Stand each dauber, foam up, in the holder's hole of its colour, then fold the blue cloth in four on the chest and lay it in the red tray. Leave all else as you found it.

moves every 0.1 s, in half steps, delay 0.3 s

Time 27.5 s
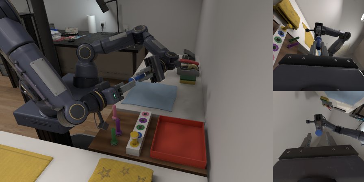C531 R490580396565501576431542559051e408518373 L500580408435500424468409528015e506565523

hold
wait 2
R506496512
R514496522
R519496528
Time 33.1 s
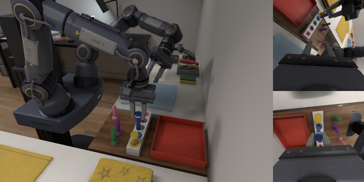C531 R499607377500600500404500527026e429516389 L513590423454570446426436479044e493538517

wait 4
R498498499
hold
hold
hold
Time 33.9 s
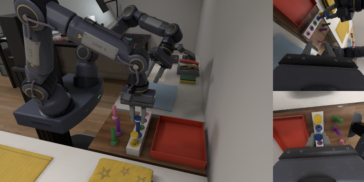C531 R498609377500600500404500527026e429516388 L513590423454570446426436479044e493538517

R499502502
R497506500
R497510500
R497510500
R497510500
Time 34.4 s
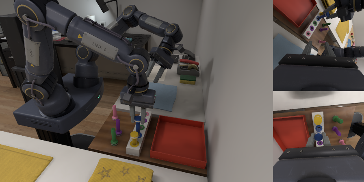C531 R498610377500600500404500527026e429516388 L513590423454570446426436479044e493538517

R497510500
R499510502
R499510502
R499510502
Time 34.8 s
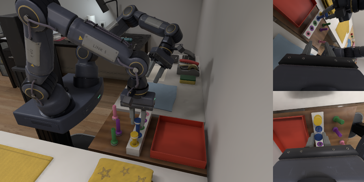C531 R498612377500600500404500527026e430516388 L513590423454570446426436479044e493538517

R497510500
R497510500
R497510500
R499510502
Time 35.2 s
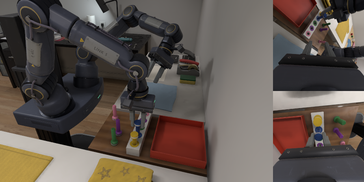C531 R498615377500600500404500527026e431517388 L513590423454570446426436479044e493538517

R499510502
R497512500
R498510499
R500510500
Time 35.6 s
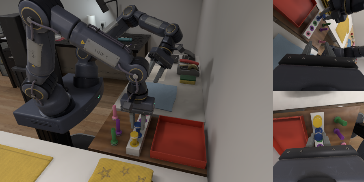C531 R498617377500600500404500527026e432518388 L513590423454570446426436479044e493538517

R499498502
hold
hold
hold
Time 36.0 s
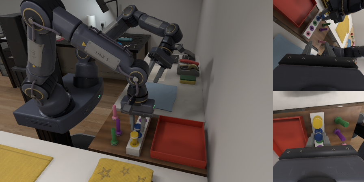C531 R498619377500600500404500527026e433518388 L513590423454570446426436479044e493538517

hold
hold
R500498500500500500524
hold
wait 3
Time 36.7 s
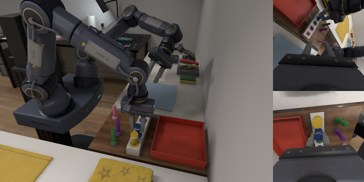C531 R498618377500600500404500527026e433518388 L513590423454570446426436479044e493538517

hold
R497496500 L496500499
R497474500 L482504480503500495500
R496448499 L462508456509500491500
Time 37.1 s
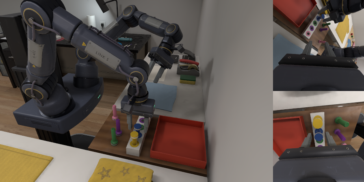C531 R498618377500600500404500527050e433518388 L513590423454570446426436479044e493538517

R489430492504500498500 L446512437516500487500
R480424483507500493500 L442516429524500480500
R470432474516500487500 L441516424527500475500
R460446467524500480500 L438516424527500475500
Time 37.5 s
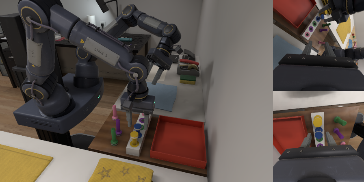C531 R498612377500600500404500527050e428516388 L509591417456574449424439477044e491536510

R456460459527500475500 L440518425526500477500
R452468456529500474500 L440516425527500475500
R451472455530500475500 L440516425527500475500
R451474455530500475500 L441516428525500476500
